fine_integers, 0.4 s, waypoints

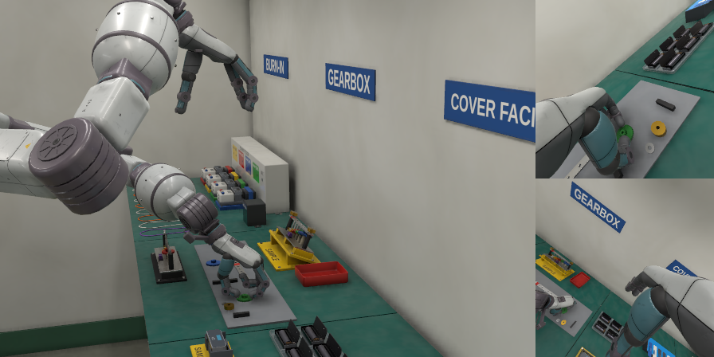R 630 -289 538, 0 0 -100, 100 0 0, 119, tips 21 -14 152, 30 130 154, 6 130 155. L 742 -95 10, 2 -5 -100, -88 47 -4, 10, tips 24 -36 133, 26 -80 136, 9 -54 93. Base. Camera 266 -1655 691, 32 92 -22, 94 -34 -2
63007,-28940,53766,-22215,-22198,-20,11900,2126,-1357,15191,2996,12956,15361,573,13025,15452,74216,-9499,1031,16096,-26822,842,1024,2418,-3647,13287,2602,-7990,13568,878,-5431,9255,0,0,0

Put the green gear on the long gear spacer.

63019,-28941,53817,-22215,-22200,-29,11900,2124,-1353,15192,2996,12954,15362,572,13022,15453,74201,-9447,1069,16103,-26819,857,408,2419,-4056,13337,2702,-7490,13568,878,-5434,9269,7,9,-2
